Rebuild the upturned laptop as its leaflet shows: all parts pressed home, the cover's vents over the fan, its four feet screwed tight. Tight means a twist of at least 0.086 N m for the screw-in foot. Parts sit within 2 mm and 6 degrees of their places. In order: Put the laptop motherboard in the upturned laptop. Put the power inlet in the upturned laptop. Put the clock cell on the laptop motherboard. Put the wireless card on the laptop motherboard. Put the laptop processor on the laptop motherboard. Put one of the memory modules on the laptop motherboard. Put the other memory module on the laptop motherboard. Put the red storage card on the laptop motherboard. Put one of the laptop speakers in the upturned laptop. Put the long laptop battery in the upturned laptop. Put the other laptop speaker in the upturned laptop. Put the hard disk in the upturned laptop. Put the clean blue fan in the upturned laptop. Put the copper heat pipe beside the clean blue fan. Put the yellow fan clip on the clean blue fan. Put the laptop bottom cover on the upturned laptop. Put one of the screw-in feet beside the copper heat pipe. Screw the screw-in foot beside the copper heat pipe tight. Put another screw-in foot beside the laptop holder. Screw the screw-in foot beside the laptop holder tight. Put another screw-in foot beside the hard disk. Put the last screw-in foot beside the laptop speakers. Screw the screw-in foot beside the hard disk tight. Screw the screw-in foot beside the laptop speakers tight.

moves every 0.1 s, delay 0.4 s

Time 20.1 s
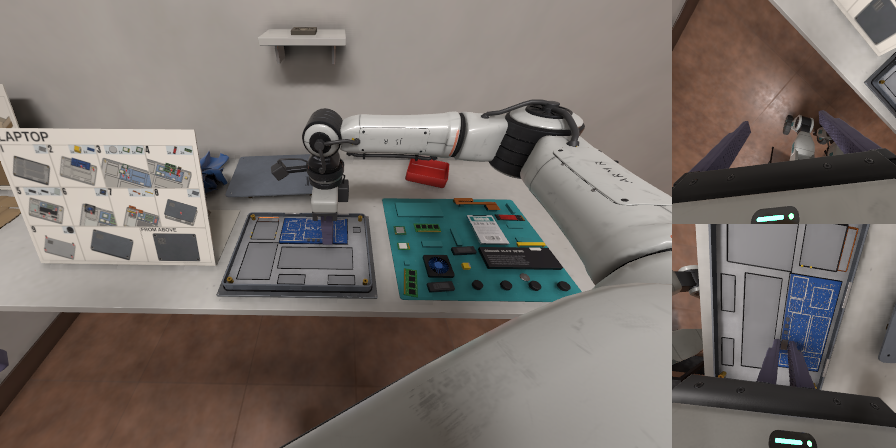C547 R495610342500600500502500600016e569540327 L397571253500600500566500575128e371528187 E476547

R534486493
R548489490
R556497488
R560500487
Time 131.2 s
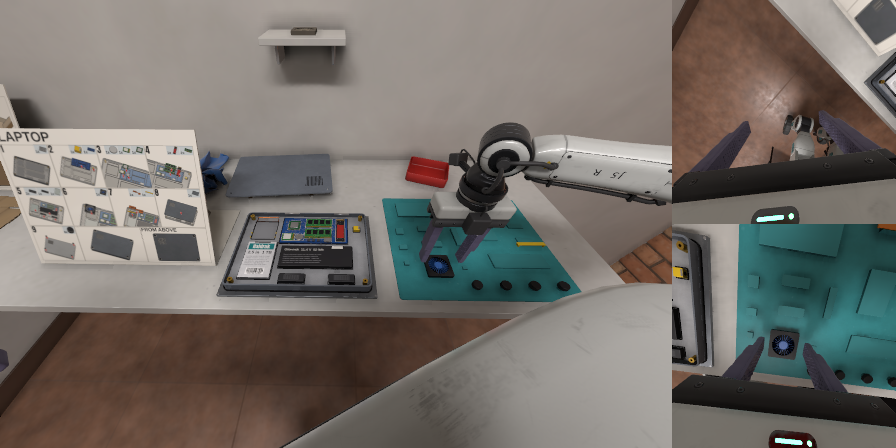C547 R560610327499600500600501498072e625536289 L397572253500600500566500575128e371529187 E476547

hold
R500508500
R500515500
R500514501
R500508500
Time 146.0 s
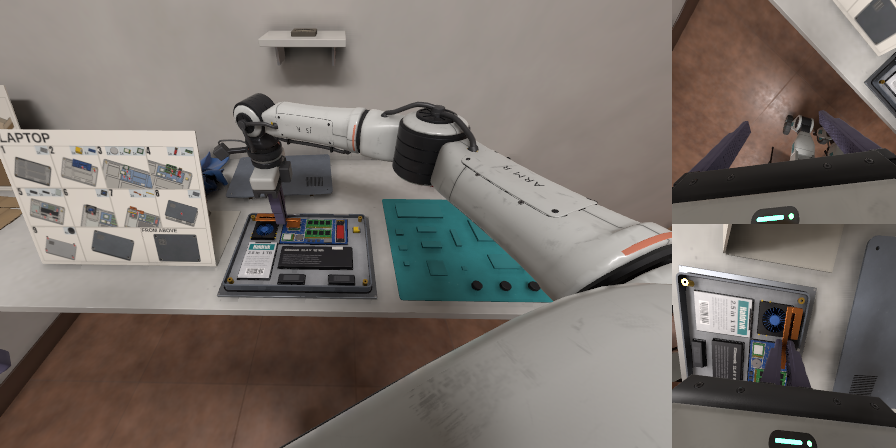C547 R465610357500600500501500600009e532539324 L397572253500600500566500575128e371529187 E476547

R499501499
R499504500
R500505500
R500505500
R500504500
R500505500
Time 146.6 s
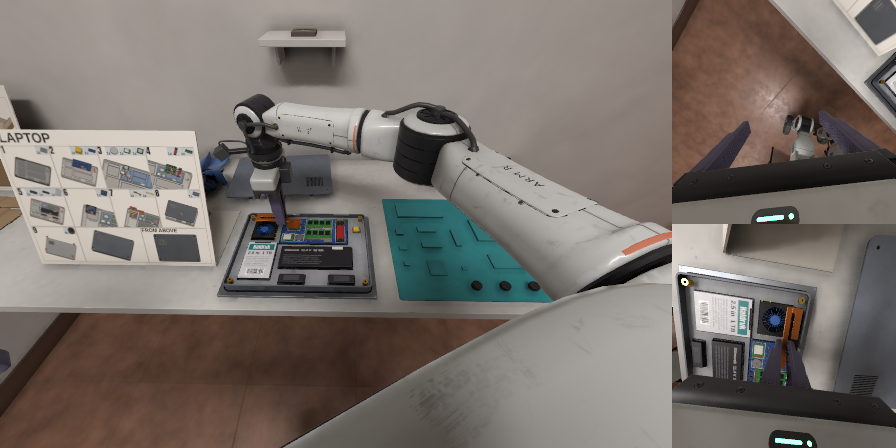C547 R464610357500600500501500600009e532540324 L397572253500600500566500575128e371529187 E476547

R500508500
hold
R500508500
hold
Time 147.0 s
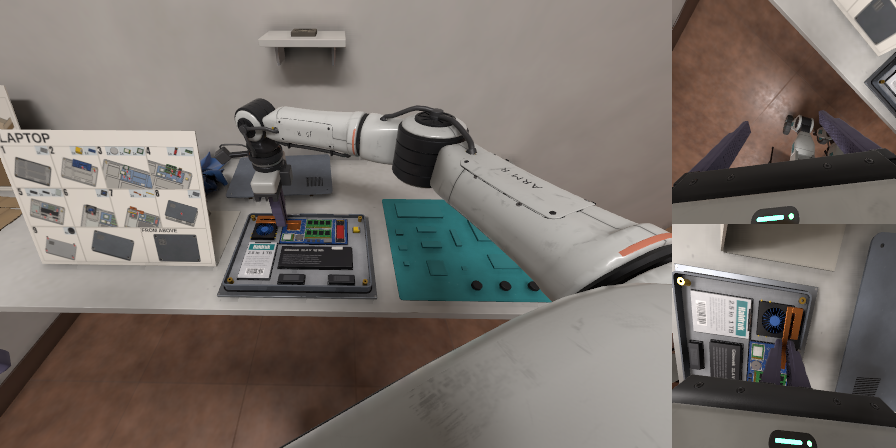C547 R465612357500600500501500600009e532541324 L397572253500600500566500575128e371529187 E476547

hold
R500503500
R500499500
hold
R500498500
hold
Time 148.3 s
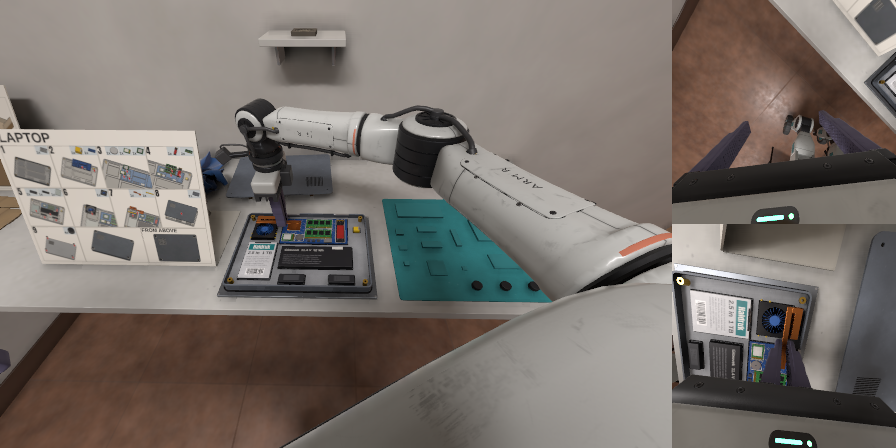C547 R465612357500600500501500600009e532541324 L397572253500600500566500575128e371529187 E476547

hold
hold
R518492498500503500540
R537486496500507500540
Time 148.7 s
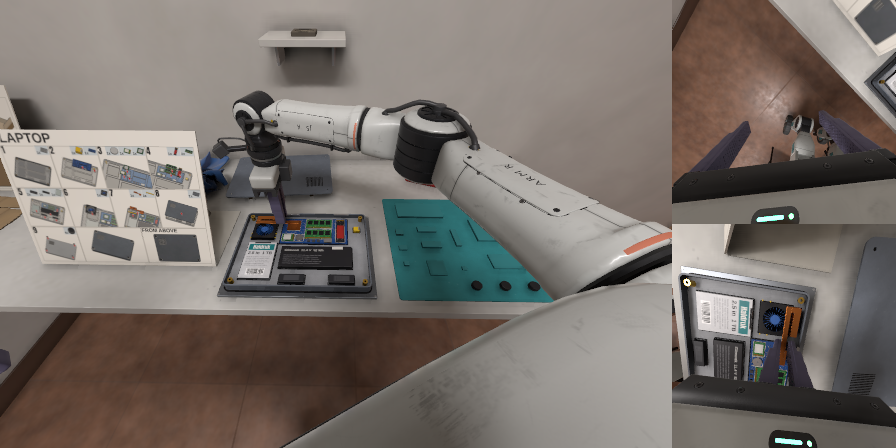C547 R465609357500600500501500600013e532539324 L397572253500600500566500575128e371529187 E476547

R553489496500513500540
R562496494499517500540
R567499493499519500540
R568500493499519500533e567497495
R567501493499519499500
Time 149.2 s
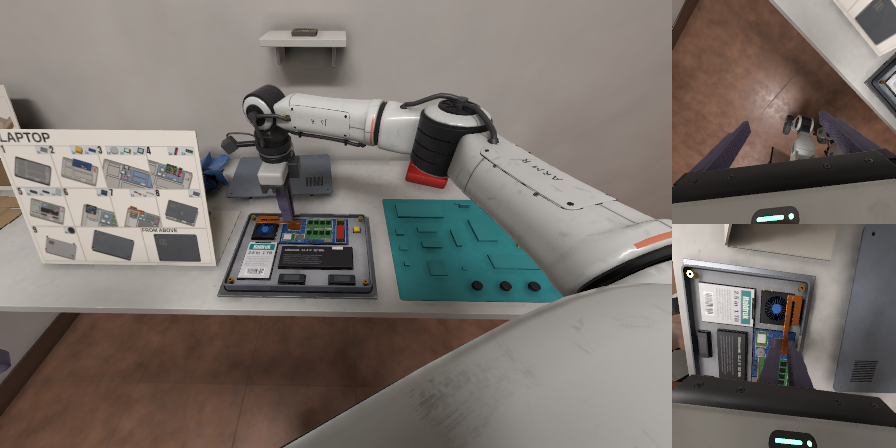C547 R472605357500600500506500600013e542537327 L397572253500600500566500575128e372529187 E476547

R566501493499519499500
R567501493499519499500
R567500493499519500500
R567500493499519500500
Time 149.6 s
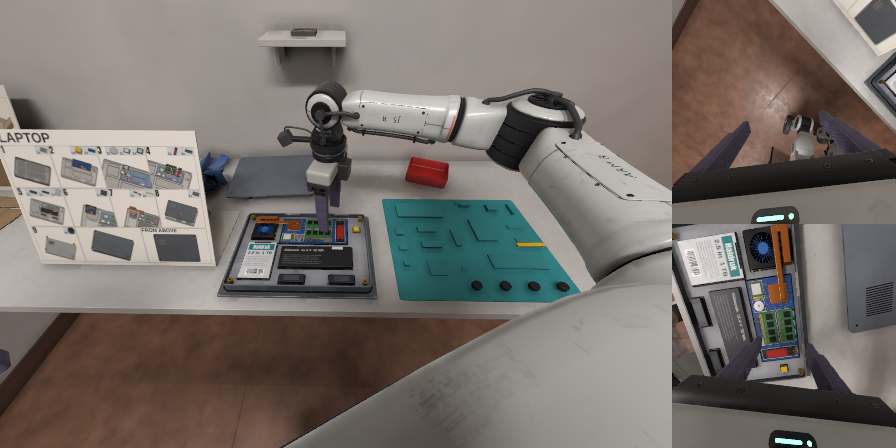C547 R500604354499600501532500595085e571536327 L397572253500600500566500575128e371529187 E476547

R567501493499519499500
R566500494499519499500
R565500494499519499500
R565500493499518499500
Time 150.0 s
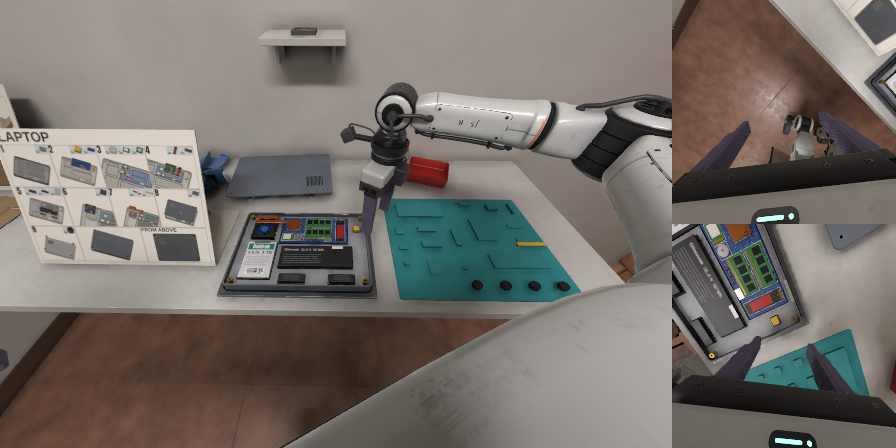C547 R529604351499600501558500582085e597536318 L397572253500600500566500575128e371529187 E476547

R566501493500518499500
R566500494500519499500
R565500494500519500500
R565500494499518500500e517500464
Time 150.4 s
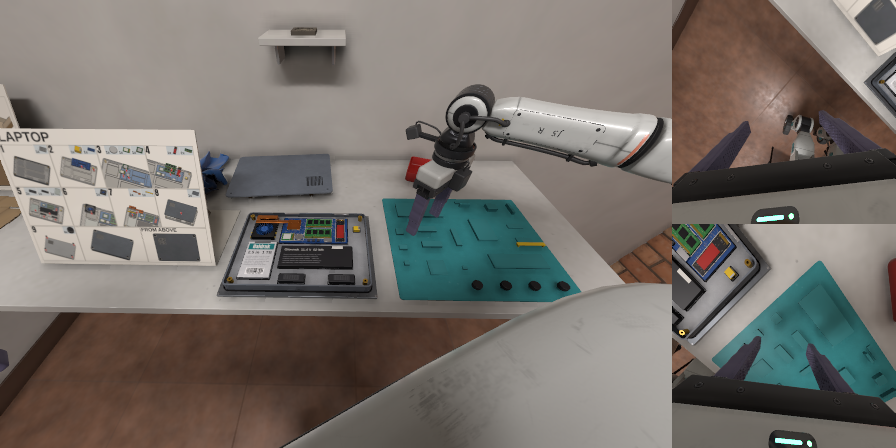C547 R558604349499600500579500561085e617536301 L397572253500600500566500575128e371529187 E476547

R565500494499518499500e513502468
R565501494500519499500e510502471 Le500498499
R563504494500518499500e507501476
R550514495500514499500
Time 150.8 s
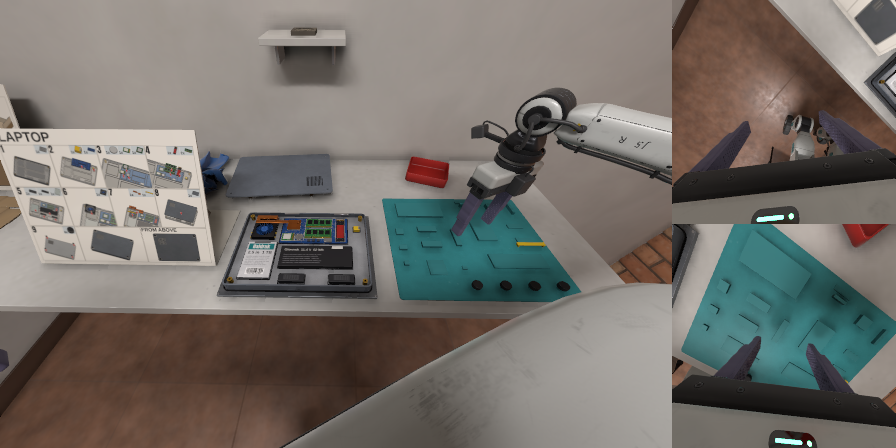C547 R587604346499600500593501537085e628535282 L397572253500600500566500575128e371529187 E476547

R535522496500510499500
R518515498500506499500
R506505500
hold
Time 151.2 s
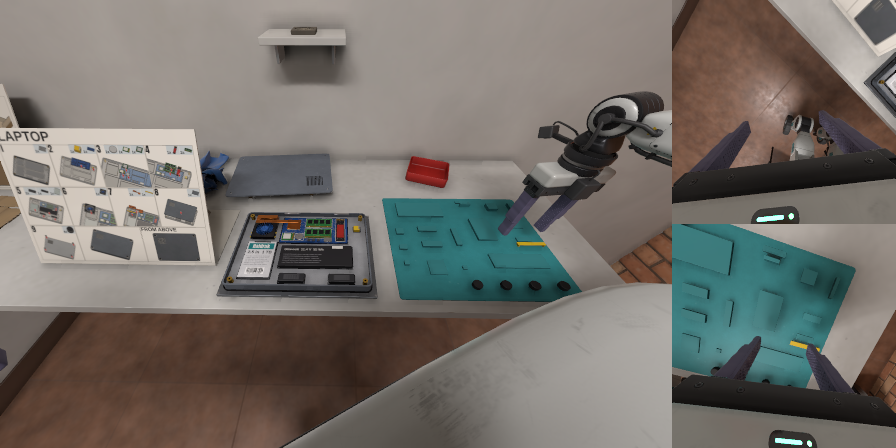C547 R615604343499600500600501510085e633536270 L397571253500600500566500575128e371528187 E476547

R499500500
hold
hold
hold
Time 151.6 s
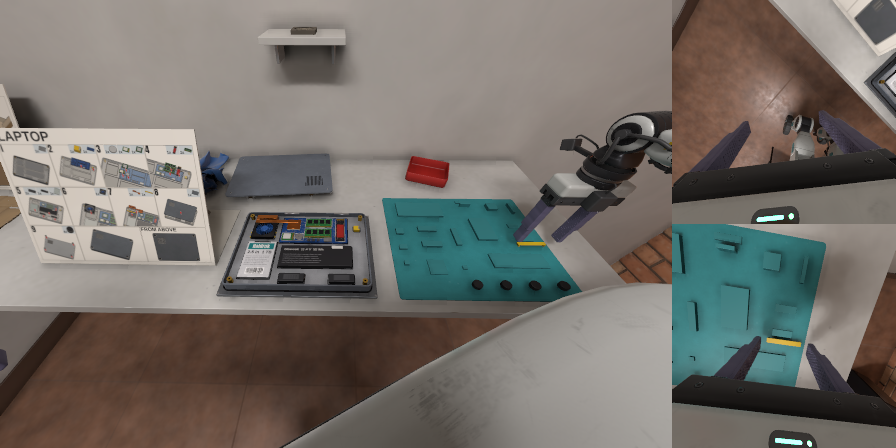C547 R625610342499600500600501499085e633535268 L397571253500600500566500575128e371528187 E476547

hold
R500508500
R500515500
R500514500
R500508500
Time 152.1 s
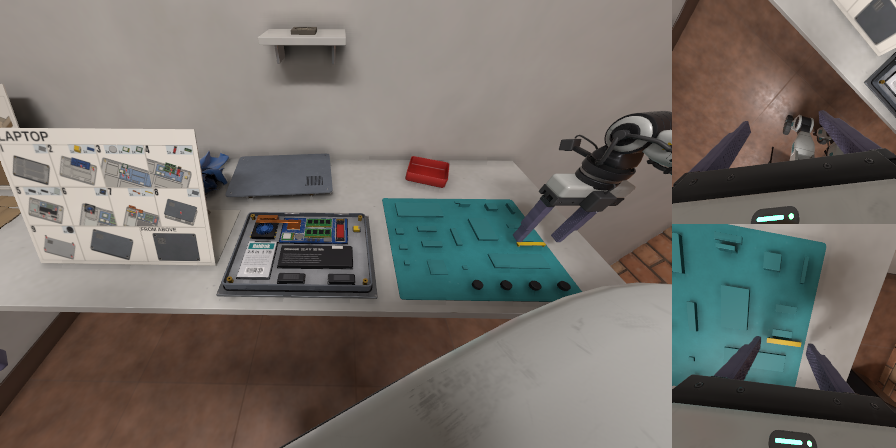C547 R624610342500600500600500499085e633535268 L397571253500600500566500575128e371528187 E476547

R500504500
hold
hold
hold
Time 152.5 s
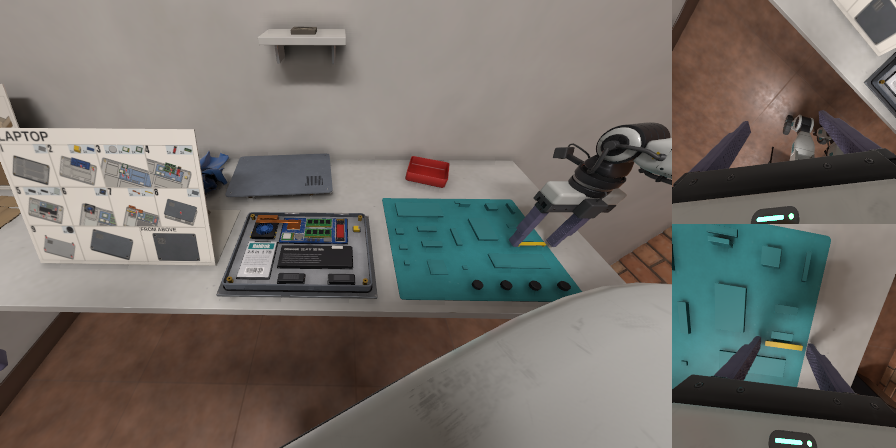C547 R624615342500600500600500499085e633535268 L397571253500600500566500575128e371528187 E476547

R500499500500500500478
hold
hold
hold
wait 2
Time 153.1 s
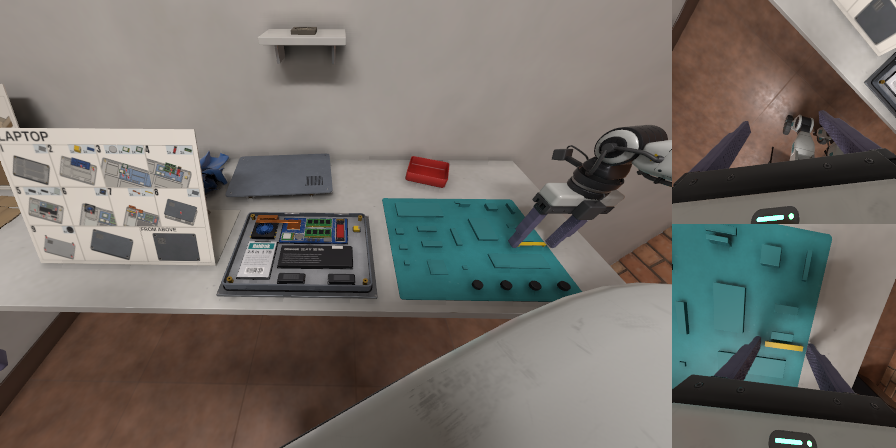C547 R624616342500600500600500500085e633535268 L397571253500600500566500575128e371528187 E476547

hold
R500500500500500500490
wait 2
R500491500
R498481500
R486474500
R471473501
R454482501
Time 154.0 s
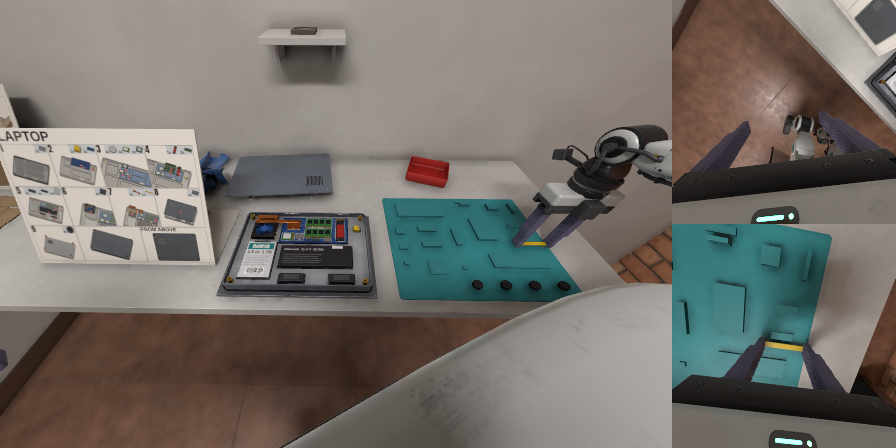C547 R624616342500600500600500499069e633535268 L397571253500600500566500575128e371528187 E476547

R441492502
R436498502
R435500502
R435501501
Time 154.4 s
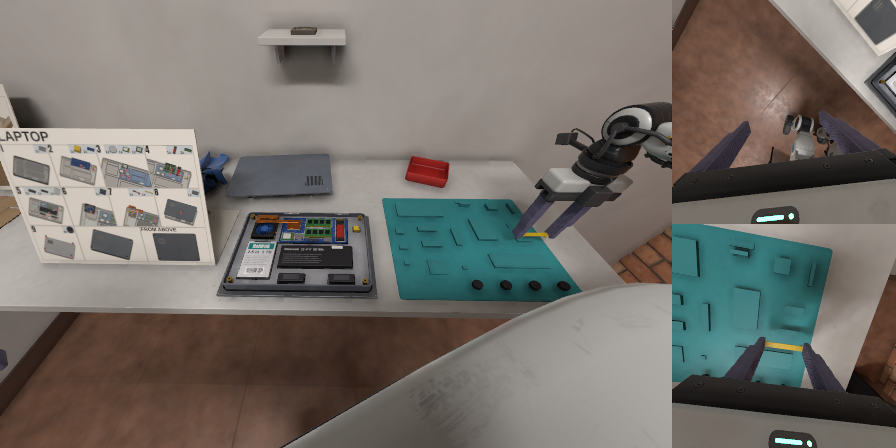C547 R618606342500600500600500499069e633535268 L397571253500600500566500575128e371528187 E476547

R435500502
R436500502
R436500502e475499540 Le501500500
R436500502
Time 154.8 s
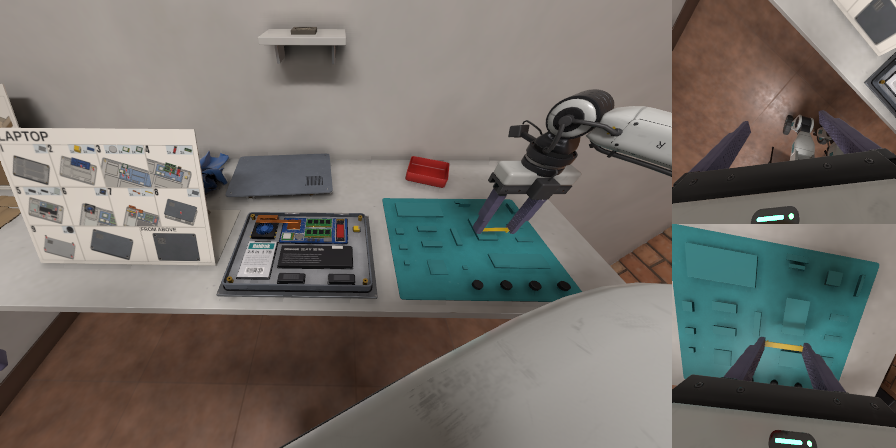C547 R591604343501600500600499499069e630535279 L397571253500600500566500575128e371528187 E476547

R436499503
R435501501
R435500502
R436500502
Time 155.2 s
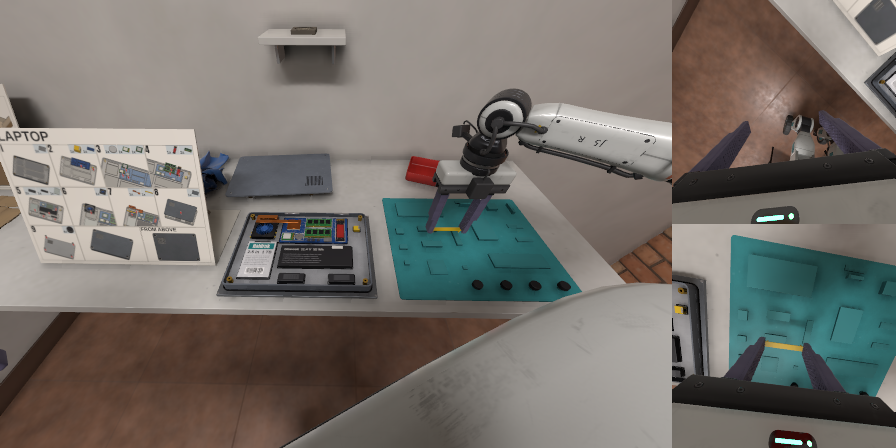C547 R563604343501600500600499499069e620536296 L397571253500600500566500575128e371528187 E476547

R436500502
R435500502501501501500e446498526
R435500502e442495520
R436499502e440498516
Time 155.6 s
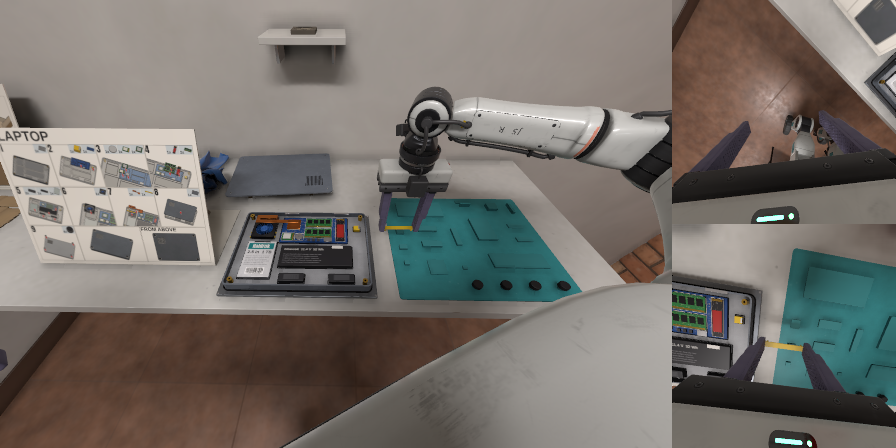C547 R534604344501600500600499499069e602536314 L397571253500600500566500575128e371528187 E476547

R436500502
R436500503
R436500503
R436501503
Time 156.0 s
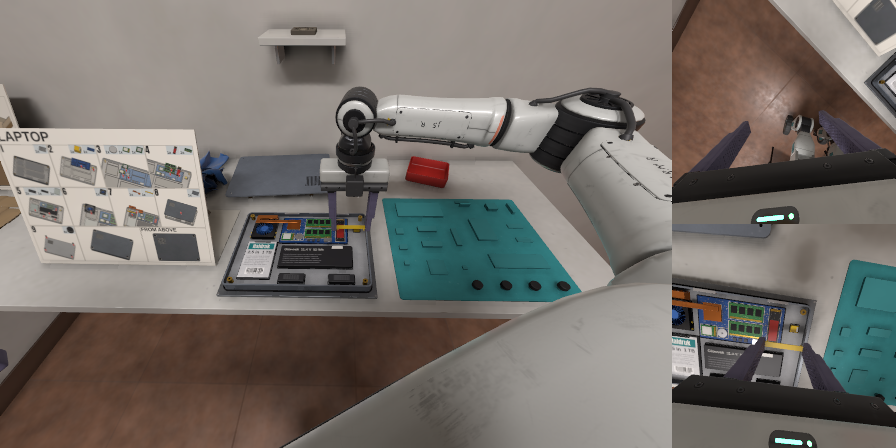C547 R506604345501600500600499498069e578535326 L397571253500600500566500575128e371528187 E476547

R438503503
R449508503
R464513502
R482512502
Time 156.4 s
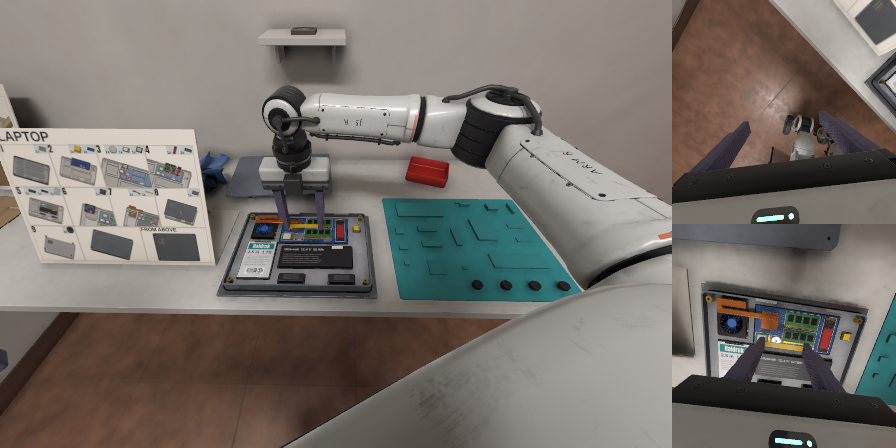C547 R477604346501600499600499498069e550536328 L397571253500600500566500575128e371528187 E476547

R495509503
R500505502
hold
hold
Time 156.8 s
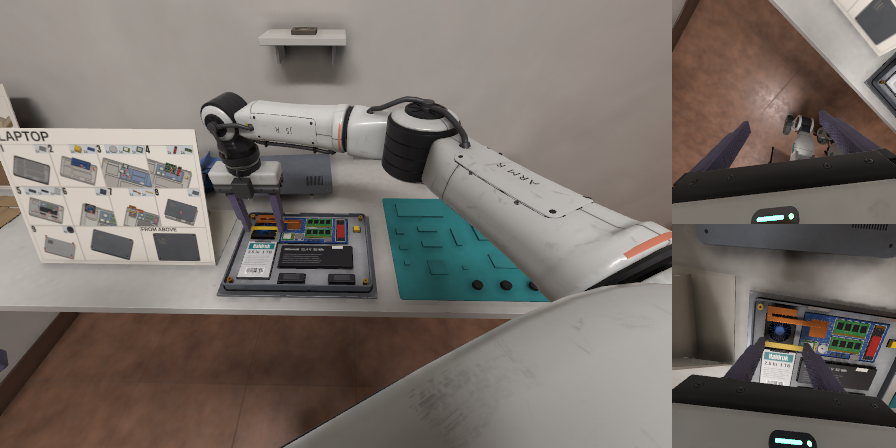C547 R455607346501600499600499498069e526538321 L397571253500600500566500575128e372528187 E476547

hold
hold
hold
R500500501
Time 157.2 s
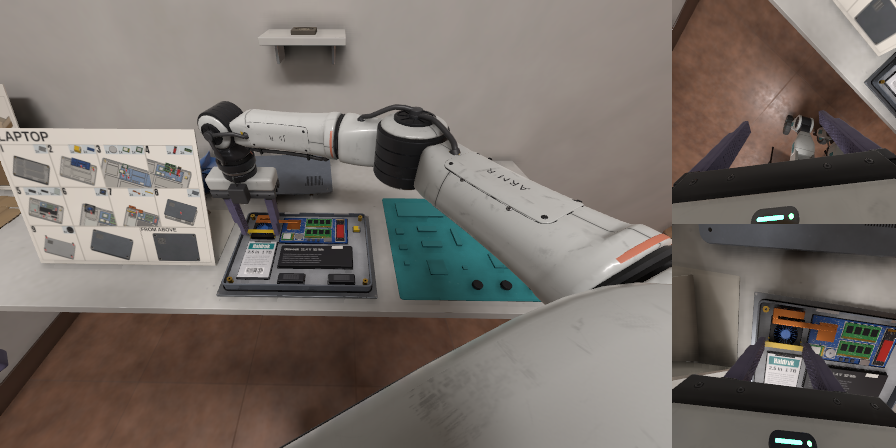C547 R454609347500600500600500499069e524539321 L397571253500600500566500575128e371528187 E476547

R501501501
R500504500
R500506500
R500506500
R500505500
R500505500
R500507500
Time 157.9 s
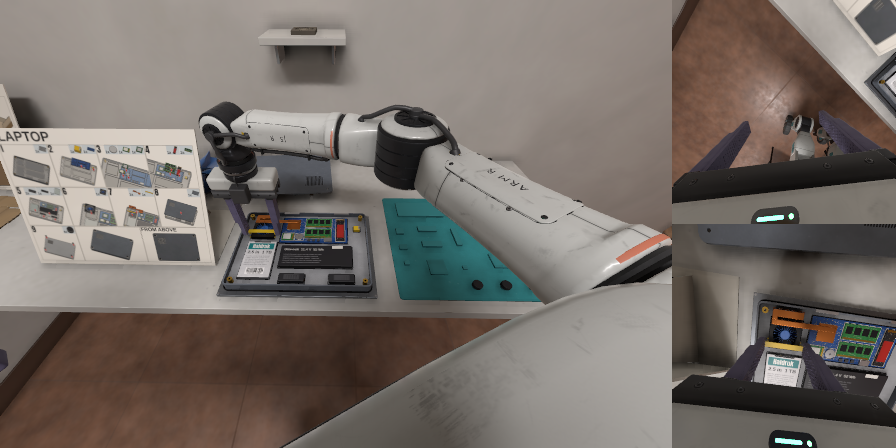C547 R454610347500600500600500498069e524539321 L397571253500600500566500575128e371528187 E476547

R500507500
hold
hold
R500503500
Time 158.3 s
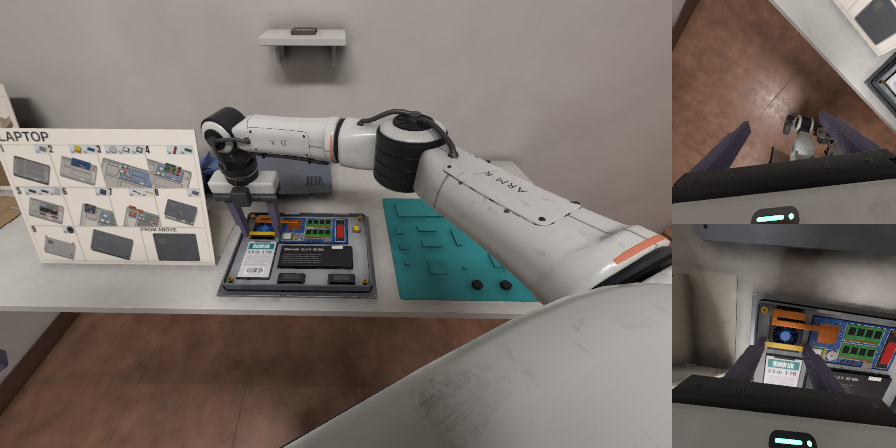C547 R454612347500600500600500499069e524540321 L397571253500600500566500575128e371528187 E476547

R500499500
R500498500
hold
hold
R500498500500500500514
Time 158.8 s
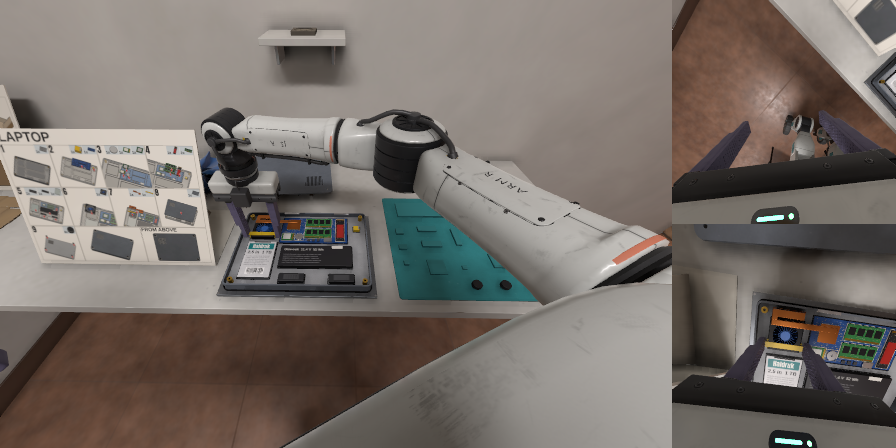C547 R454612347500600500600500499069e524540321 L397571253500600500566500575128e371529187 E476547

R500498500500500500504
hold
hold
R500496500
R500490500
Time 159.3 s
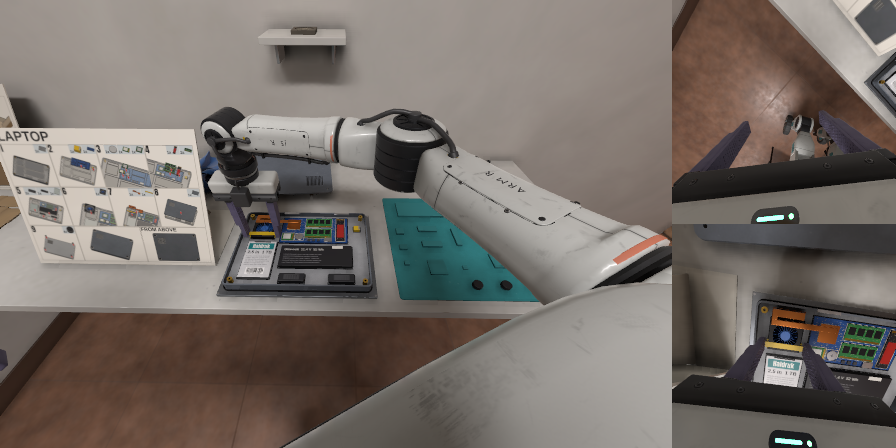C547 R454612347500600500600500499069e524540321 L397571253500600500566500575128e372528187 E476547

R500489500
R500494500
hold
hold
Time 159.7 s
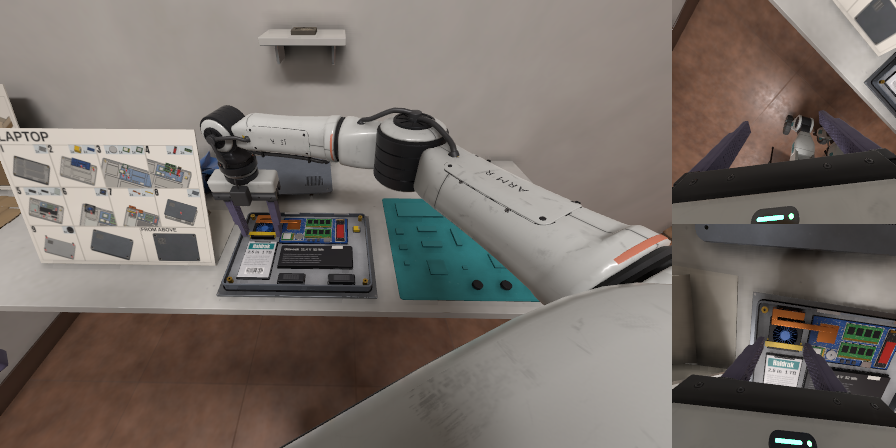C547 R454611347500600500600500499073e524539321 L397571253500600500566500575128e371528187 E476547

L500499500
R500496500e500495500 L500495500e500495500
R500489500e500487500 L500488500e500488500
R500481500e500481500 L500481500e500481500
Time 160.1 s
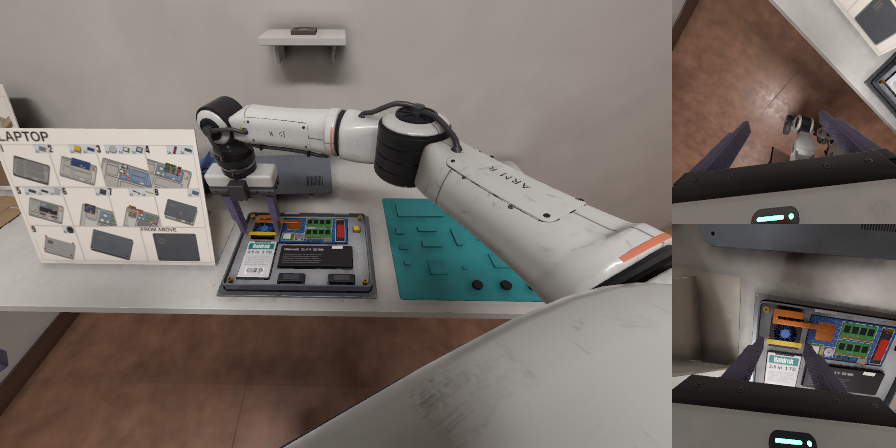C547 R454608347500600500600500498073e524538321 L397571253500600500566500575128e371528187 E476547

R500475500e500477500 L500476500e500478501
R500475500e500477500 L500475500e500478501
R500478500e500479500 L500479500e500480501
R500480500e500480500 L500480500e500480500
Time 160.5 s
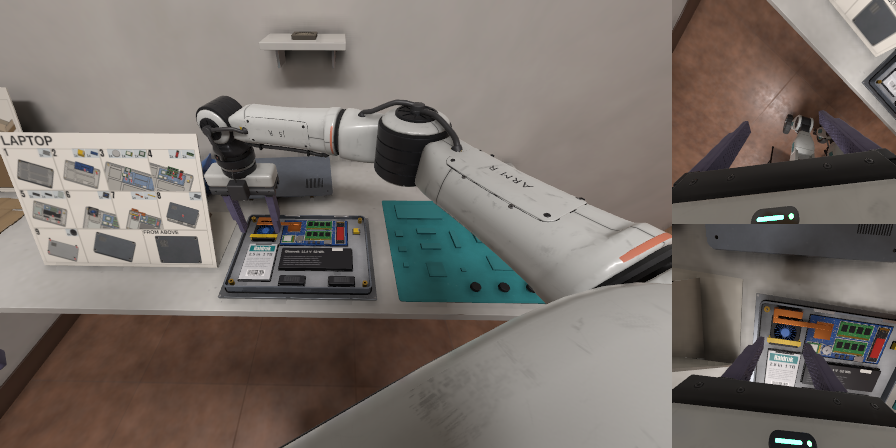C547 R454608347500600500600500499073e524539321 L397571253500600500566500575128e372529187 E476547

R500480500e500480500 L500481500e500480500
R500480500e500480500 L500480500e500479500
R500481500e500480500 L500481500e500479499
R500485500e500482500 L500485500e500480498
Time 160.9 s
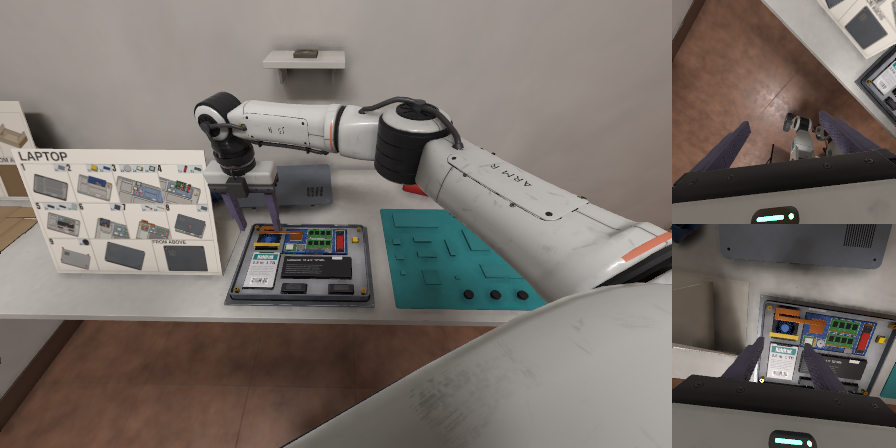C547 R454606347500600500600500499073e524538321 L397570253500600500566500575128e371529187 E476547

R500493500e499489500 L500493500
Re499496500
hold
hold
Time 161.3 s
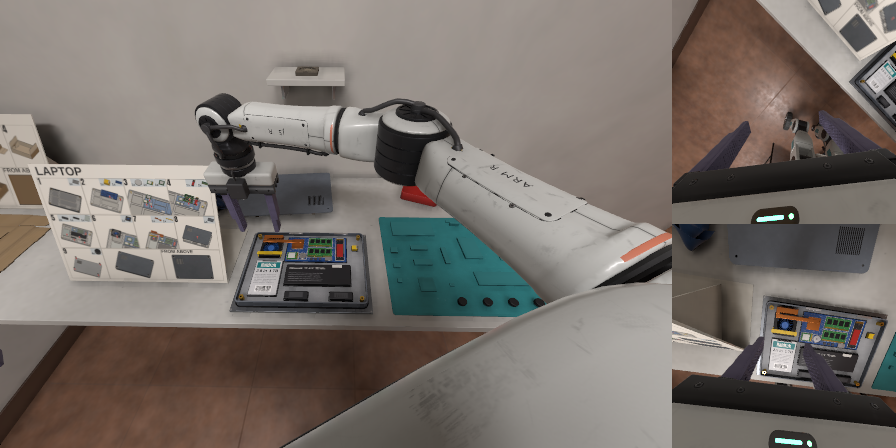C547 R454607347500600500600500499073e524539321 L397571253500600500566500575128e371529187 E476547

R501499500
R501499500500500500460 L501500501500500500460
R508498499500498500460 L510506511500502500460
R517497497500495500460 L523514523500506500460
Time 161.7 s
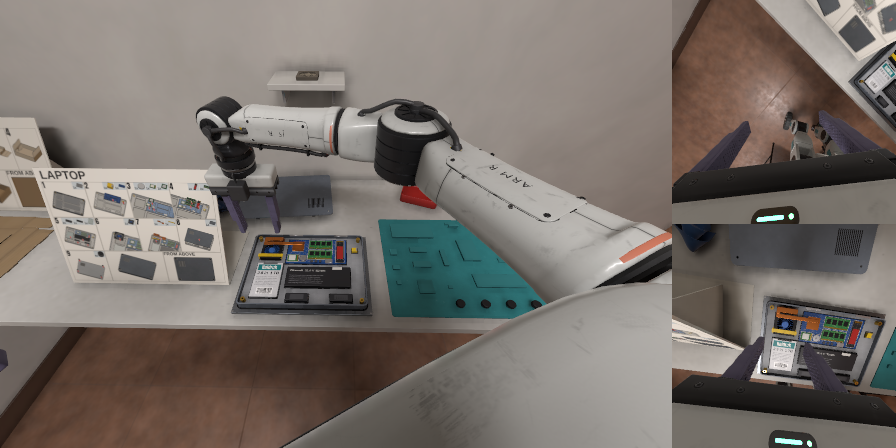C547 R454608347500600500600500499073e524537321 L397571253500600500566500575128e372529187 E476547

R526496496500492500500 L534520534500509500500e497491542
R531495495499491500460 L539523540500511500460e499491551
R534494494499490500467 L541524541500511499460e504493557
R535494493499490499500 L541525541501511499460
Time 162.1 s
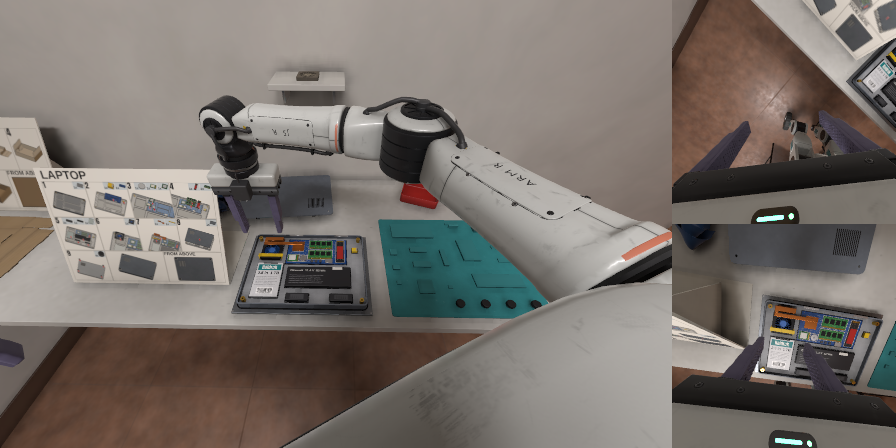C547 R456607347500600500600500501063e526537322 L401573256500600500568500574128e371528189 E476547

R535495493499490499500 L541525542501511499460
R535495493499490499500 L541525542501511500462
R535494493500490499500 L542525542501512500500
R533494494500490500500 L541525542501512499500
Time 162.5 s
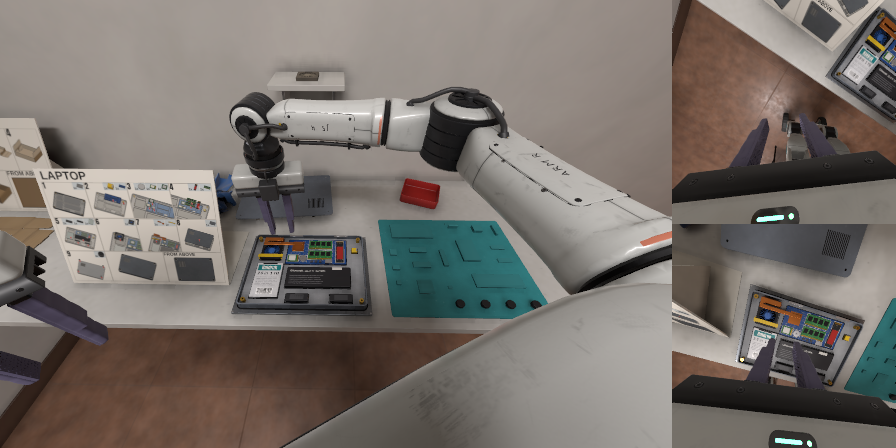C547 R470605344499600501599501515033e542536327 L417584273500600499579501562047e371525212 E476547

R527495495499492500500 L536522538502510499500e527508543
R521496496499494499500 L530518532502508500500e525505534
R513498497499496499500 L518511519
L506504508501502499500
